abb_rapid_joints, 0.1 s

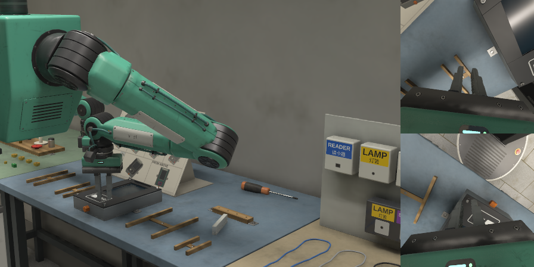R joints 52 28 -100 134 -134 94 65, 263 -61 79, 1 -1 -100, -68 73 -1, 18. L joints 54 47 -87 126 56 -86 35, 388 170 82, 0 0 -100, -71 -71 0, 17. Torso joints 782. Base. Camera -653 -1344 638, 70 68 -23, 70 -72 0
T_ROB_R: MoveAbsJ [52.3,27.6,-100.4,133.6,-134.0,94.4,64.7], vmax, fine, tool0;
T_ROB_R: g_MoveTo 17.6;
T_ROB_L: MoveAbsJ [53.7,46.7,-87.0,125.8,55.9,-85.7,34.8], vmax, fine, tool0;
T_ROB_L: g_MoveTo 16.8;
Set_torso [781.9];
Set_base [0.0,0.0,0.0];

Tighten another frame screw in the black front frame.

T_ROB_R: MoveAbsJ [52.1,27.6,-100.4,133.3,-134.1,94.2,64.8], vmax, fine, tool0;
T_ROB_L: MoveAbsJ [51.4,43.0,-82.4,122.1,56.0,-88.6,60.0], vmax, fine, tool0;
